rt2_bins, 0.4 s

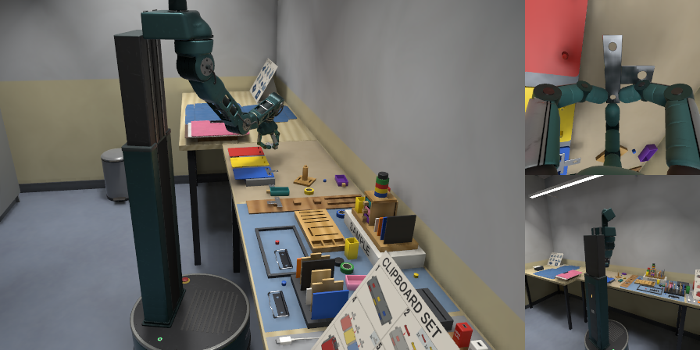R 323 454 867, 26 15 -95, 96 -2 26, 14, tips 0 -16 136, 15 9 136, -11 6 134. Base. Camera 461 -1475 1569, -9 91 -40, 99 10 1

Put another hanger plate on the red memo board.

0 104 136 124 105 161 90 255 128 128 128 128 128 128 128 128 128 128 128 128
